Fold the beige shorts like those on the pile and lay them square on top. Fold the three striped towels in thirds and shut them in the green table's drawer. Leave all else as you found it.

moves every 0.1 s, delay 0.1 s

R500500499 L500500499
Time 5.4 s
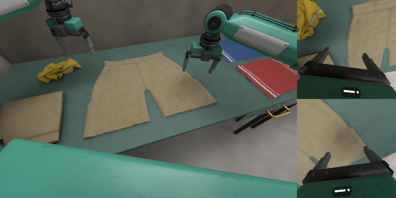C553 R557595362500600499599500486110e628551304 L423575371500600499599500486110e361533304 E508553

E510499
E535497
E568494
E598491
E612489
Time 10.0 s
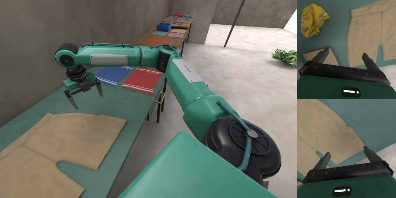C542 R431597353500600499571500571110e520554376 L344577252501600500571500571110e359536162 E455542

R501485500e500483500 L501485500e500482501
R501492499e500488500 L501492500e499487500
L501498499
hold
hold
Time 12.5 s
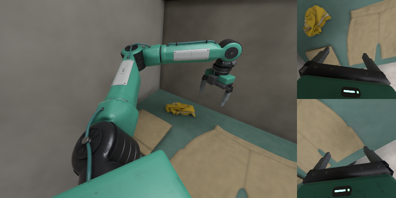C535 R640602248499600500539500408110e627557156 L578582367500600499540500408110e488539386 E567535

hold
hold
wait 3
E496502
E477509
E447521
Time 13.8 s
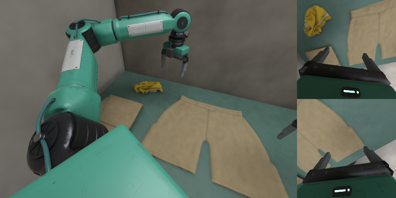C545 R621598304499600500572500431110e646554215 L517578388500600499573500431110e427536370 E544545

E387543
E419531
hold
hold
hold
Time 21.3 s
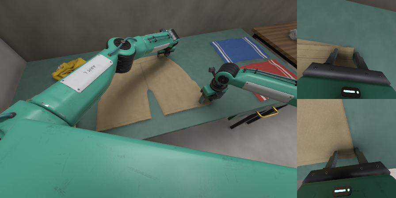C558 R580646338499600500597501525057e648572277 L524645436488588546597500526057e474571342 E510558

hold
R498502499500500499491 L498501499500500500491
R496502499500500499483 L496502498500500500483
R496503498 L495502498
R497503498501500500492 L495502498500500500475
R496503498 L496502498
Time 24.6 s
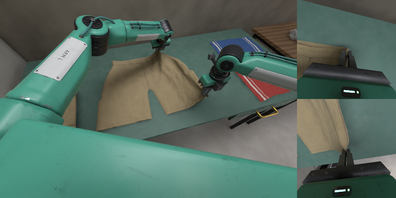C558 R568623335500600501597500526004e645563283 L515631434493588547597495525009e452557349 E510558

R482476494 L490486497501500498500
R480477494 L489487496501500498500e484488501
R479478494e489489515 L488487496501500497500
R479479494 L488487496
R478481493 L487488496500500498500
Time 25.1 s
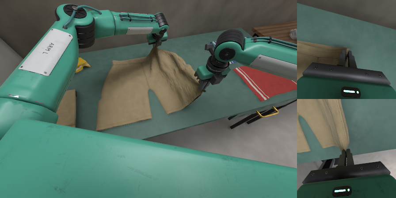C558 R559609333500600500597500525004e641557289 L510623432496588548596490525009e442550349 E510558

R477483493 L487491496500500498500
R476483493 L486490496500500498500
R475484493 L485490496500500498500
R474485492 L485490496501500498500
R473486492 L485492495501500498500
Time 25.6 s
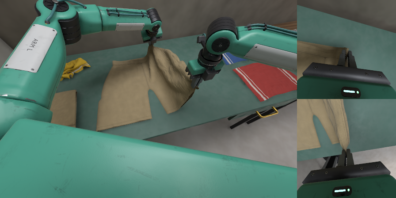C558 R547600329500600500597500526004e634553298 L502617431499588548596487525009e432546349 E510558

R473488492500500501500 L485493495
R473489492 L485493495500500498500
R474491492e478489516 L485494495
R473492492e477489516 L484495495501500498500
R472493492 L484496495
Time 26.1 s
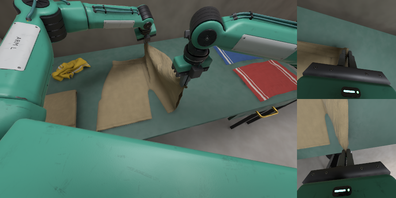C558 R533594326500600500597500525004e623548307 L495613428502587549595483525009e421544347 E510558

R472494492 L484497495500500498500
R471495492 L484497495500500498500e483495495
R472495492 L484497495
R475496492 L486497495501500499500
R479498493 L488498496500499498500
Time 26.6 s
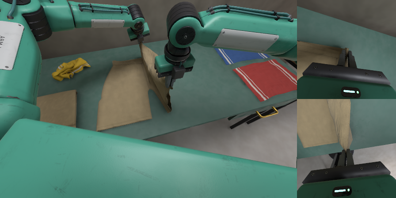C558 R518590322500600500597500525004e610545315 L486612426505586550595480525009e412541345 E510558

R484499494 L491499497
R489500496 L494499498
R495500497
L500500499501500500500
R500500499
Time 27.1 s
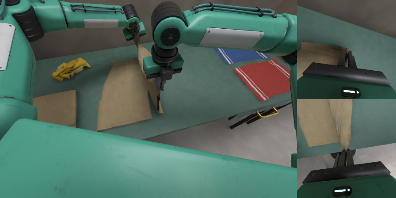C558 R510590320500600500597500525004e603544319 L482611425506586550594479525009e407541343 E510558

hold
hold
hold
R501501498
L501500499
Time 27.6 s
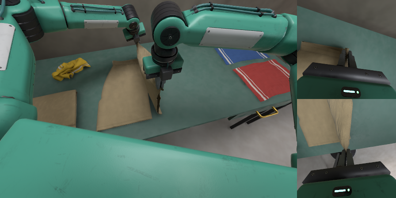C558 R510590320500600500597500526004e603544319 L482611425506586551594478525009e407541343 E510558

R501500499
R501500499
hold
hold
hold
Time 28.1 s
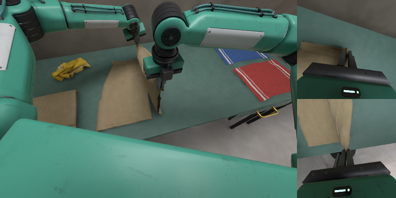C558 R510590320500600500597500526004e603544319 L482611425506586551594478525009e407541343 E510558

hold
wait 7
R501500499 L502500499 B500500501
R502500499 L504500499500501500500 B500500502
R504500498500501500500 L507500500 B500500504
R505500498500502500500 L510499500500501500500 B500500507
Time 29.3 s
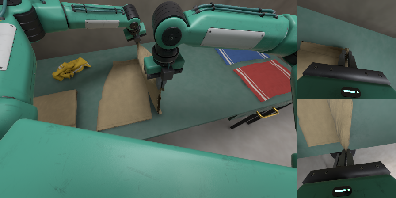C558 R511590320500600500597500525004e603544319 L483611425507586550595478525009e408542344 E510558

R506500498500502500500 L513499500500502500500 B500500509
R507501498500502500500 L515500500500503500500 B500500510
R509501497500502500500 L518500500501503500500 B500500512
R510500497500503500500 L521500499501503500500 B500500515
R511500497500504500500 L523499499500503500500e519500505 B500500516
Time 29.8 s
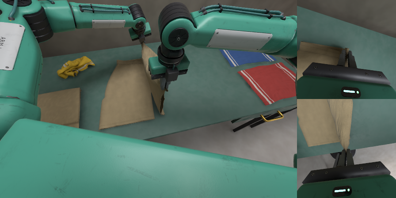C558 R515590319500600500598500521004e607544316 L492611426509586550595479520009e413542346 E510558

R511500496500504500500 L525500499500503500500e522498505 B500500517
R513500496500504500500 L527500499500504500500 B500500518
R514500496500504500500 L528500498500504500500 B500500520
R514500495500504500500 L530500498500504500500 B500500521
R515501495500504500500 L532500497501505500500 B500500522
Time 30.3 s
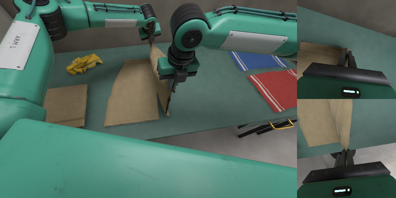C558 R522590318500600500599500514004e614544313 L506611425512586549597479514009e424543348 E510558

R516501495500504500500 L533499497501505499500 B500500523
R516500494500505500500 L534499496500505499500e526501502 B500500524
R516500494500505499500 L534499495500505500500 B500500524
R516500493500505499500 L534499495501505500500 B500500524
R515500493500505500500 L534500494501504500500 B500500524
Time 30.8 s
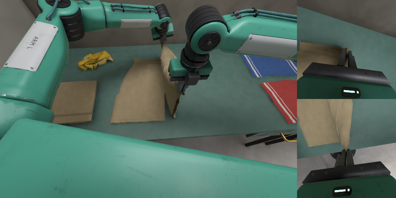C558 R530590315500600500600500506004e622545307 L524611424516586548598479505009e437544350 E510558

R515500493500505500500 L535500493500504500500 B500500525
R515501493500505500500 L534500493500505500500e529505499 B500500524
R515500493500505500500 L533500493500505500500e527503497 B500500524
R515500492500505500500 L532500492501505500500e527503497 B500500523
R514500492500504500500 L530500491501504500500e527504497 B500500522
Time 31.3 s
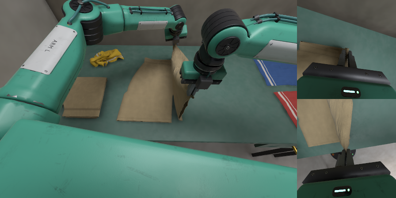C558 R538590312500600500600500496004e630546301 L542611421520586546598479497009e452547349 E510558

R513500492500504500500 L529500491500504500500e523505495 B500500521
R512500493500504500500 L528499492500504499500e524505496 B500500521
R511500493500504500500 L526499492500504499500 B500500520
R510501493500504500500 L523500492500504500500 B500500518
R509501493500503500500 L521501492501504500500 B500500516
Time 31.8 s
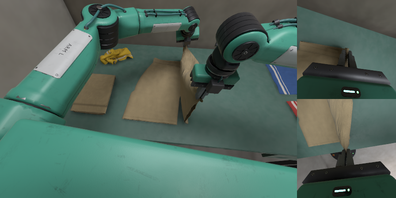C558 R545590308500600500599500489004e636546294 L557611417524586544597478489009e464549347 E510558

R508500494500503500500 L520500492501503500500 B500500515
R507500495500503499500 L517499493500502500500 B500500513
R506500495 L513499494500502500500 B500500511
R505500496500501500500 L511500495 B500500509
R503500497500502500500 L509500496500501500500 B500500507
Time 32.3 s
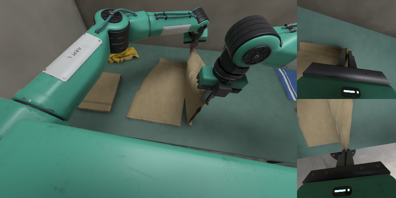C558 R549590306500600500599500484004e640546290 L567611414526586544596479484009e472551344 E510558

R502500497 L506500496500501500500 B500500505
L503500497 B500500503
R500500498
hold
hold
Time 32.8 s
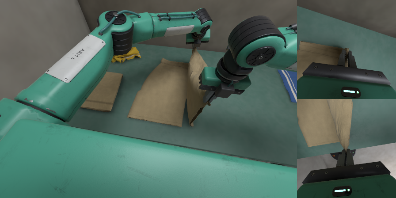C558 R551590305500600500598500483004e641546289 L569611413527586543596479483009e475552343 E510558

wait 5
E497500
E484500
E466500
E457500
E465500
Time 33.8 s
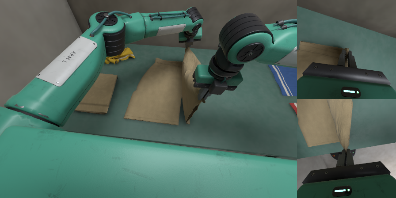C558 R545590309500600500600500491004e636546300 L555611418523586545597479491009e466552341 E505558

hold
hold
hold
hold
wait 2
R495500499500500499500 L497500499
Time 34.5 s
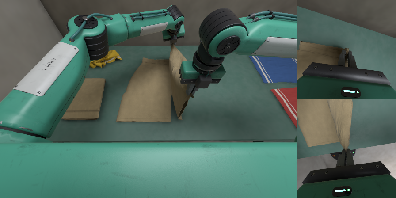C558 R537590313500600500600500500004e629546313 L537611422519586547598479501009e456552337 E500558

R490500498 L494500499500500499500
R484501498500500498500 L490500499500500498500
R479501498500500497500 L488500498500500497500
R474501499500500496500 L486501499500500496500
R472502498500500496500 L484501500500500496500
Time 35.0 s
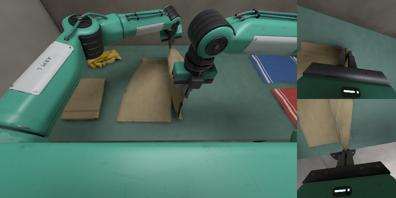C558 R531590313503600500600497500004e621545319 L533612422520586547597477501009e451552338 E500558

R471503498501500496500 L483501499500500496500
R472504498501500496500 L484502498500500496500
R472504498500500496500 L484502499500500496500
R472504498500500496500 L484502499500500496500
R473505498500500496500 L485503499500500496500e480502500
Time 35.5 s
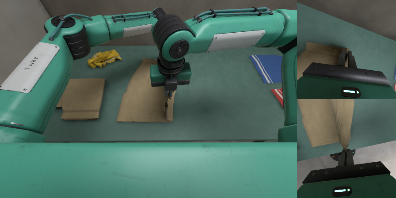C558 R517592312511599500599489500004e601543331 L525612422527584547595469501009e439553339 E500558

R473507498500500495500e463486510 L485504499500500496500e482501499
R473509499500499495500e463480507 L485505499500500496500
R473510499500500496500e463488506 L485506499500500496500
R474512499500500496500 L485507499500500496500
R475514499500500496500 L487508499500500497500
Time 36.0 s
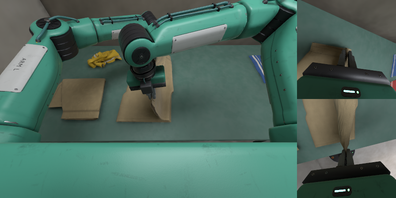C558 R502596312520598500598480500004e581537336 L517615422533582547593462501009e428554338 E500558

R476515498500500495500 L487508499500500496500
R477515498501500495500 L487507499500500496500
R477516498501500495500 L487508499500500496500
R478517499500500495500 L488509500500500496500
R479519499500500495500 L489511499500500496500
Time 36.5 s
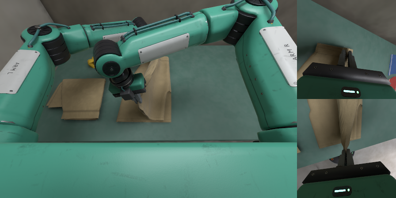C558 R490604312529596500596471500004e562540338 L510619422538579547590456501009e420559337 E500558

R480520499500500495500 L489511499500500496500
R481521498500500496500 L490511499501500496500
R482522498500500495500 L490512500501500495500
R484523499500500495500 L492513499500500495500
R486524499500500495500 L492512499500500496500
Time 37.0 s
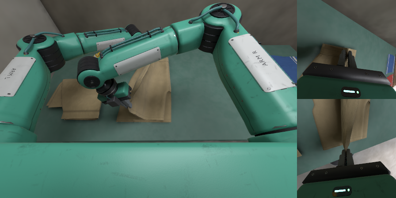C558 R479615312538592500592462500004e545546337 L504625422545576547586449500009e412565335 E500558

R488524499500499495500 L494513499500500496500
R490525498500499495500 L495514499500500495500e495512497
R491523499500500495500 L495513500500500496500e496510497
R493520499500500496500 L496511500500500497500e498510498
R496515499501500497500 L498508499500500498500e498507498
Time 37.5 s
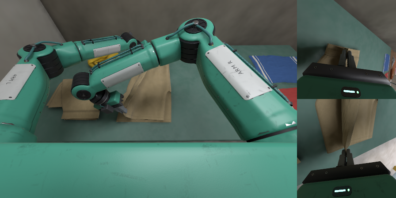C558 R473628312547588500588453501004e533554334 L501632422551572547582442500006e409571333 E500558

R498510498 L500505499500500498500
L501502499
R500501499
hold
hold
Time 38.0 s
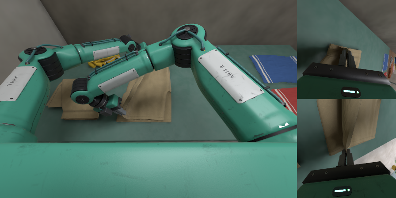C558 R471632312549587501587451500004e530556333 L500634422553571547580440500006e408573332 E500558

R501502498499500499500 L501501499
R502504498 L501503499501500499500
R502507498500500498500 L500505499501500498500
R502508498500500497500 L500505499500499497500
R502509497500500497500 L500505499500499497500
R502509497500500498500 L500506499500500498500
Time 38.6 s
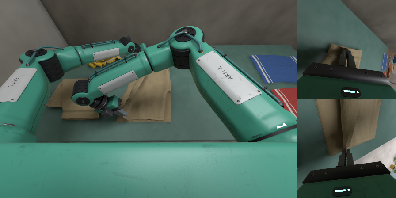C558 R472634312552586500586448501004e529558333 L500636422554569547579438500006e407575332 E500558

R502507498500500498500 L500505499500500498500
R502505498 L501503499
R501502498500500499500
Re497498499
hold
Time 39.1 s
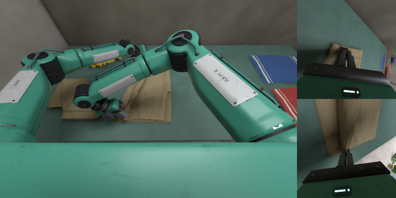C558 R472638311554584500584446501004e527560332 L500638422556568547577436501006e407577331 E500558

hold
hold
hold
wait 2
R500501499500500500510 L500500500500500499510
R499500499500500500528 L499500500500500499526
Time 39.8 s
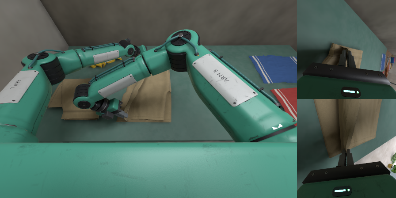C558 R472638311554584500584446501004e527560332 L500639422556568547577436501006e407577331 E500558

R497499499 L498499499
R496498499500500500519 L497497499500500501519
R496497499500500501500 L495496499500500502500
R497495500500500503500 L494495498500500503500
R497491500501500505503 L493491497500501506503
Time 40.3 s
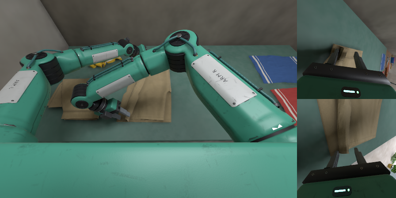C558 R470637311554584500584446501051e526559332 L498638422556568547577436501051e406577331 E500558

R496487499501500507506 L492487496499501509506
R496482498500500509500 L490482494498501510500
R497477499500500509500 L489479493498501510500
R497474500500500508500 L489478493498501510500e495475501
R497475499500500507503e514484504 L490478493498501509503e498476502
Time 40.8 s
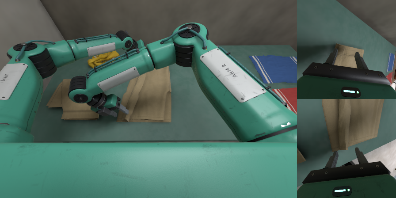C558 R468629311543590501590457501057e531555334 L493630420546577545586448501057e403567332 E500558

R499480499500500506500 L492481494499501506500e499482502
R500485499500500504500 L495487495499501504500
R500493499 L498495497
L500499499500500501500
hold
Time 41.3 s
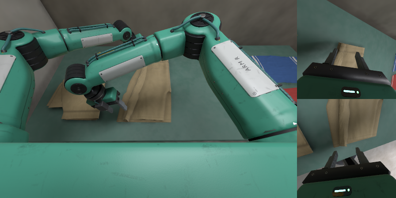C558 R467620311534594501594466501060e536549335 L489622417538582542590457500060e402559332 E500558

hold
hold
hold
R502501500500499501500 L502500498500502501500
R503501502499497501504 L503500496500504503504
R504501503499495502500 L504501495500506505500
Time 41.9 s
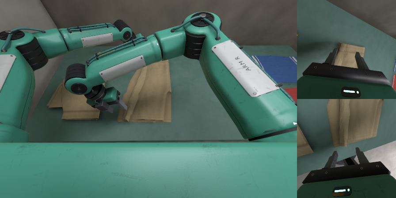C558 R468620311534594501594466502060e537549335 L489622417538583541591459499060e402559332 E500558

R505500504499493503505 L504501495500509506504
R507501505499491504500 L505501494499511507500
R508501506498490504503 L506501493499512508503
R508501506498489504500 L506501493500513509500
R507502506498489504504 L506501493500513509504
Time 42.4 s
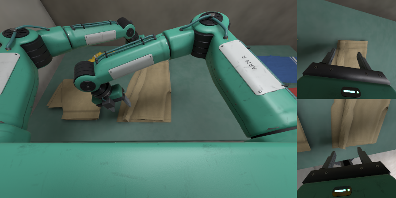C558 R471620314528596502595472517071e542550337 L492623414535588534594470482071e406558333 E500558

R508502505498489504500 L505502493499513509500
R508502505499489504504 L505503492499513509504
R507502505499490504500 L505502492500513509500
R507502504498490503504 L505502493500513509503
R507502504498489503500 L505502494499513508500e514494504
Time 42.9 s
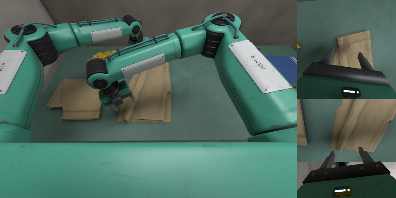C558 R474621317520598504591480537083e551551338 L494623411527593526590485459082e411557335 E500558

R507503505498489504503 L504503493499513508504
R507503505498490504500 L504502493500513509500
R506502504498490504504e517500501 L504502494500513509504
R506503503499489504500 L504502494499513509500
R506503504499489504504 L504502493499513509503
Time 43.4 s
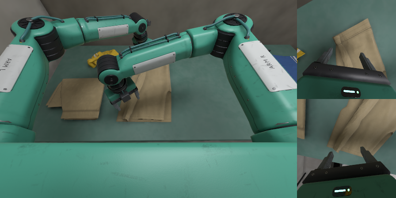C558 R478621320512599503583488555090e560552339 L497624408518597519578498438090e418553337 E500558

R506504503498489504500 L503503493500512509500
R506504504498490504503 L503503494500512509504
R506504504498490504500 L503503494499513509500
R507503503498490504504 L504502494499513508503
R506503503499489503500 L503503494499513507500
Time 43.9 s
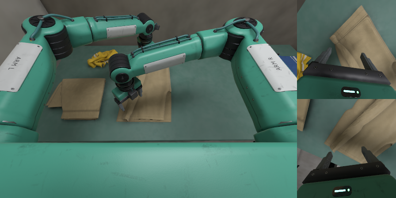C558 R481623323504600501571497570101e568554339 L498625405506599514561508421100e425552338 E500558

R506504503499489503500 L504503494499514507500
R507505503499489502500 L504504493498515505500
R508506503500488500503 L505504493497515502504e507502501
R508507503500488499500 L505505492497515501500e505503501
R507508504500489500500 L505506492497515501500e504503500
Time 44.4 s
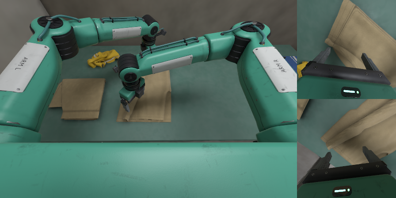C558 R484625325500600500554500584104e575556338 L501627402501599510537509407104e430553338 E500558

R508510504500489500500 L505508492497515501500
R508511503500488500504 L505509493497515501504
R506513502500488500500 L504510493497515501500
R505514502501488500500 L503511494497515501500
R504515501501489500500 L503512495497515501500
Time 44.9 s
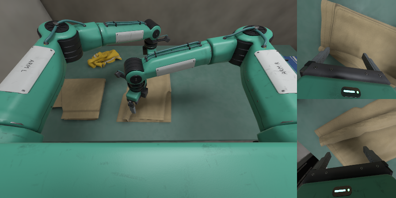C558 R488631327500600500535500594108e578559338 L503632398501600504509504400108e432556339 E500558

R503517500500489500500 L502514496497514501500
R501520500500493500500 L500517498498509501500
R499521500500497500500 L499518500499504501500
R498518499e495507500 L499516499
R499514499 L499512499
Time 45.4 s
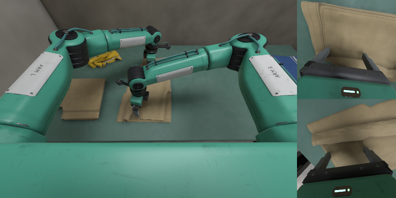C558 R489641327500600500522500598108e579564337 L503640397500600500491500400108e436562338 E500558

R500507499 L499506499
hold
hold
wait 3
R499501500
hold
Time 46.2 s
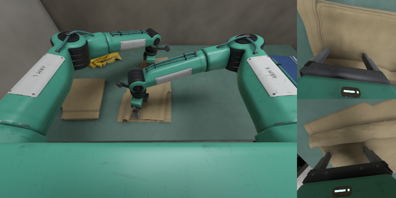C558 R489643327500600500522500598108e578565337 L503643397500600500492500400108e436564338 E500558

hold
R500500499
hold
R499500499 L499500499
R497500500 L497501499
R494500500 L494501499e496497500
R491501500 L492500499
R489501500 L490499500
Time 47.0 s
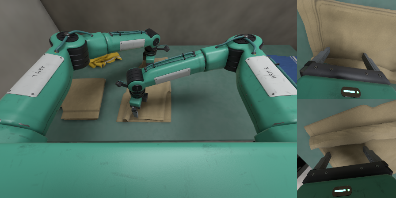C558 R487643328500600500522500598108e577565337 L502643397500600500492500400108e435563338 E500558

R487500500 L488500501
R486500500 L486500501
R486500500 L487500500
R487501501 L487500500
R486501501 L487500500
